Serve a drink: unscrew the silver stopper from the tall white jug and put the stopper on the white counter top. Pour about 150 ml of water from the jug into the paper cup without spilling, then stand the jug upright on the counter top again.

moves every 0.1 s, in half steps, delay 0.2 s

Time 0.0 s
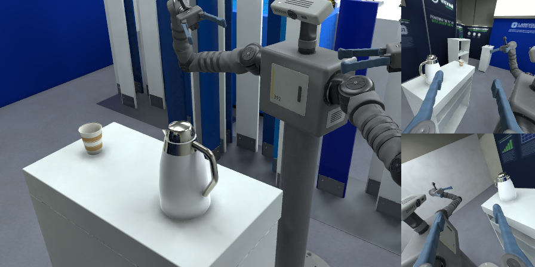C529 R503601612544515412413530462124e479663711 L594601529404515522524507597124e630656470

hold
Re504494508
Re513486520
Re520478532
R501498498498500499460e520478532
R498494492495498497460 L497500501498500499500
R499486480490496493460 L494498498497502498500
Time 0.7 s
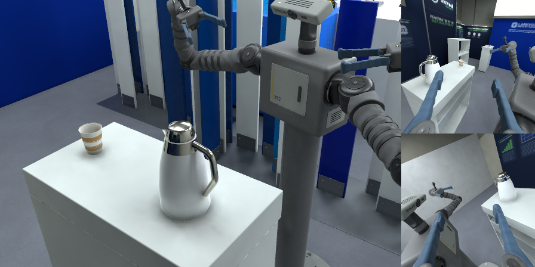C529 R502601612544516412413530462118e481662714 L594601529404515522524507597124e630656470

R497474465482492488460 L488498497492504497500
R496464452473488482460 L482496495487506494500
R492458440467486478460 L477496495484508492500
R490454431462486475460 L473494494481508490500
R489452423461486472500 L468492493478510490500
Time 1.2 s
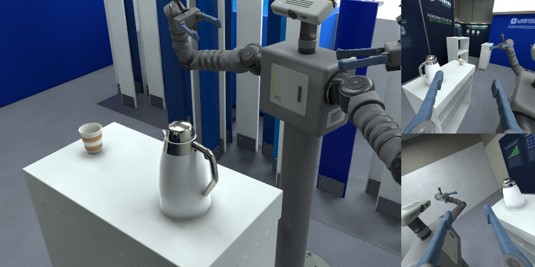C529 R502596606549503413417532454072e480661713 L592600529405519524526511596124e631656470

R486454416463488469500 L466492494478510490500
R482458407464490467500 L464492493477510492500
R480466396465494465500 L462492492475510491500
R480476381468498465500 L462490492475510491500e510468499
R482488371473502465500 L462490492475512491500
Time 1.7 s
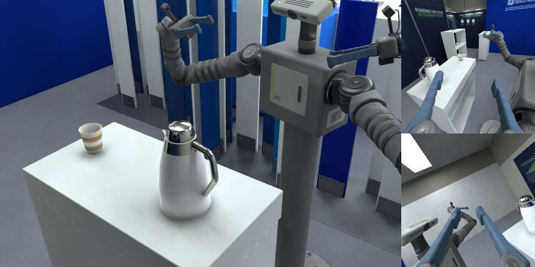C529 R499587590554470421429533438041e472673692 L585599528408530526534524591124e634652470

R484502365476506467500 L462490492475510491500
R490516362481510471500 L461492491475510491500
R498528362487512477500 L459492492475510491500
R504538364492516480500 L457492493475510491500
R510546365495518485500 L457490493475510491500
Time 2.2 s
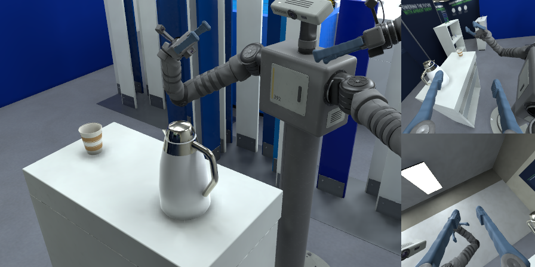C529 R496586563544446428436537433041e470685665 L577597526413543526543537582124e637644470

R520554367498520489500 L457490493475510491500
R527560369500522493500 L457490493475510491500
R533564371501524496500 L454492494475508491500
R539566375503526499500 L452492492475508491500
R544568378506528502500 L451490494475508491500
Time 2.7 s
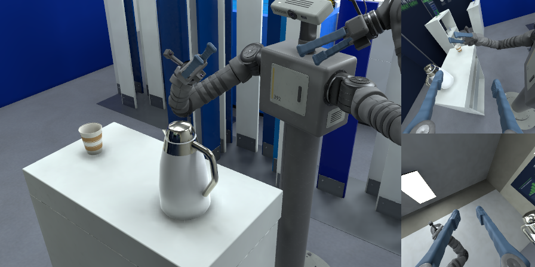C529 R500596535529440426431541440041e473690648 L568595524419554524552547571124e635634470

R548570381508532506500 L451490494475508491500
R548574381510536507500 L448490495475508491500
R549574379514538507500 L447492494475508491500
R550574380518540509500 L445492493474508488500
R547570385522542510500 L447492494474506488500
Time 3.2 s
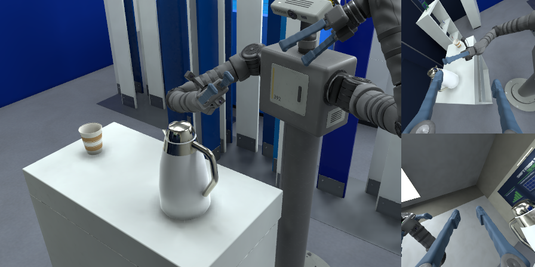C529 R510609510515442420420540456041e469677636 L558593523425564518560554558124e629623471

R542568393524542511500 L444490494474506488500
R533564402527542510500 L442490493474506488500
R523562410528542509500 L440490494476506486500
R512558420529542507500e550478413 L440490494476506486500
R504554428532540507500e550480420 L438490495476506486500
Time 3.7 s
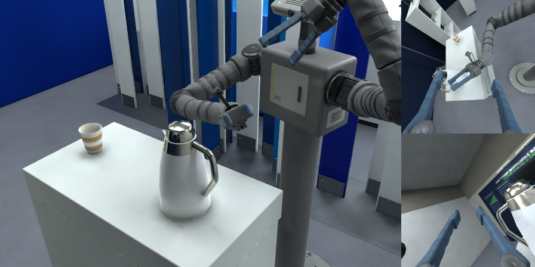C529 R519622488494454411409539486041e475670614 L546592522433573509569557545124e621612475

R495550439532538507500 L438490495476506486500
R488550446533538505500 L437492494476506486500
R481548456533538505500 L437490494477506485500
R478544464534538506500 L435490493477506485500
R474542471534538506500 L436490496478506483500
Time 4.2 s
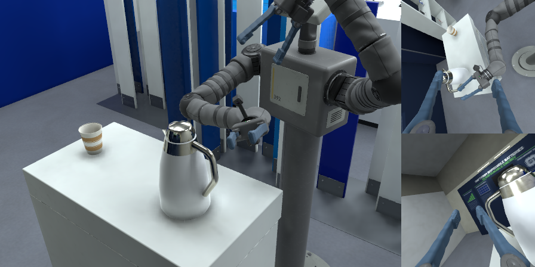C529 R520633474471472408408533519041e485667598 L534590521442581499577556531124e613600481

R471538479533536508500e544480455 L436490496478506483500
R469534485532536509500e542480458 L438490495478506483500
R468528493531536511500e543484461 L441490495479504484500
R469524499531534511500 L450492496483504486500
R474520502528530509500 L459494497487502491500
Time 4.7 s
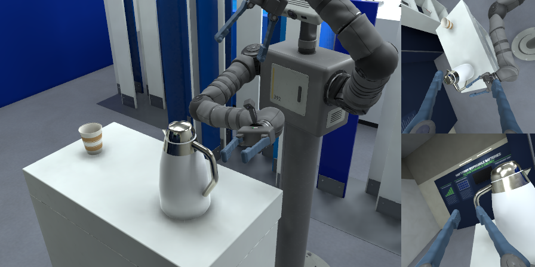C529 R514641469449490415415520549041e494665588 L520588520453587489585549519124e604587491

R479514503522524507500 L471496497490502493500
R487510501514516504500 L481498500
L491498499
R497502501
hold
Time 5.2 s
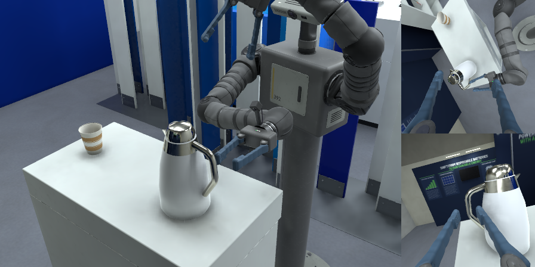C529 R509644469435500424424506565041e502664583 L513587519459589482589544514124e598581499

R499498502500502500500
hold
R500500500
hold
R496500495
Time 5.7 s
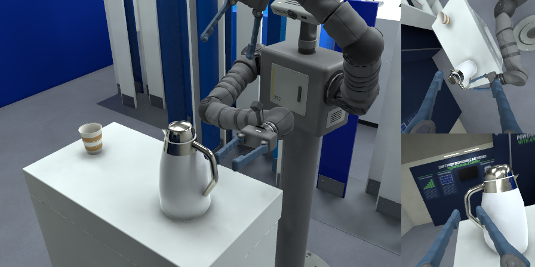C529 R509644469434500425425506566041e503664582 L513586519458589482589544514124e597581499

R491498489
R479496477
R470498466
R463498459
R463498459
R468500465
